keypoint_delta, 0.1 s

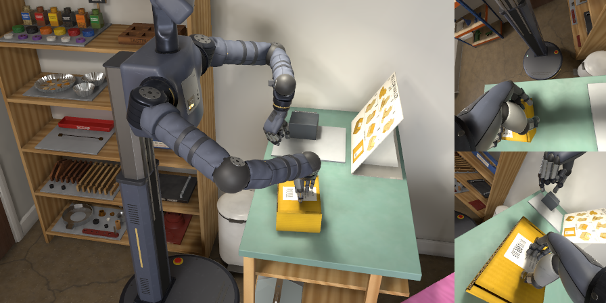R 222 1016 1319, 1 100 0, 8 0 100, 37, tips 12 21 124, 21 71 125, 4 74 126, -13 72 122, -28 75 109. L 180 924 1526, 46 88 14, 82 -48 31, 14, tips 15 -26 124, 15 -68 125, 7 -43 74, -10 -40 66, -21 -39 60. Base. Camera 1951, -1 54 84, 100 2 0

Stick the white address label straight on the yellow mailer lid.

R480504502498499494499500503t502501500i500500500m501501501l500500500 L515492519488506509480506502t500500500i500501500m500500500r500500499l500500500 B500500500
